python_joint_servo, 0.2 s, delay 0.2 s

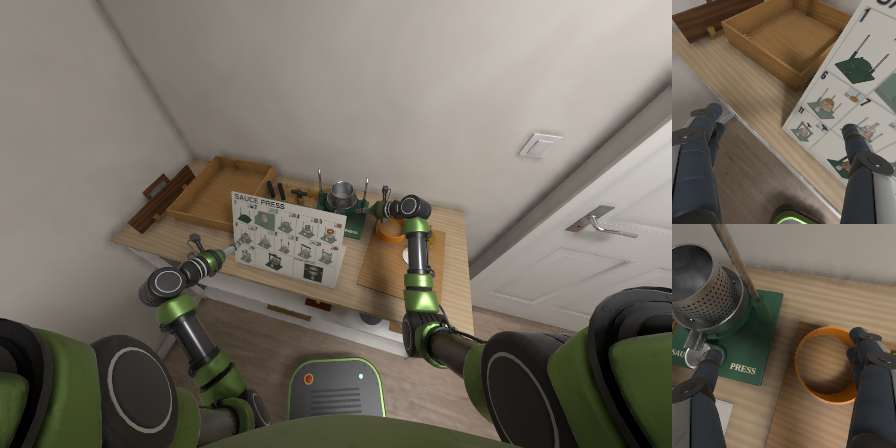R joints 5 13 99 43 -80 77, 672 -195 141, 62 -1 -79, -3 -100 -1, 126, tips 0 -78 143, 12 77 145, -12 77 145. L joints 35 -12 131 50 -85 69, 490 371 191, 70 25 -67, 34 -94 0, 126, tips 0 75 145, 12 -74 147, -12 -74 147. Torso joints 659. Base. Head -3 54. Camera 106 -3 835, 59 -3 -81, -5 -100 0
right.servo_j([0.093, 0.226, 1.728, 0.757, -1.393, 1.341])
right.gripper.move(0.126)
right.move_thumb(0.000, -0.078, 0.143)
right.move_index(0.012, 0.077, 0.145)
right.move_middle(-0.012, 0.077, 0.145)
left.servo_j([0.610, -0.203, 2.288, 0.880, -1.490, 1.196])
left.gripper.move(0.126)
left.move_thumb(0.000, 0.075, 0.145)
left.move_index(0.012, -0.074, 0.147)
left.move_middle(-0.012, -0.074, 0.147)
torso.move(0.659)
base.move(0.000, 0.000, 0.000)
head.move(-0.047, 0.936)

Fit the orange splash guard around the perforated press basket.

right.servo_j([0.236, 0.161, 1.730, 0.770, -1.474, 1.313])
right.move_thumb(0.000, -0.078, 0.144)
left.servo_j([0.610, -0.202, 2.287, 0.880, -1.489, 1.196])
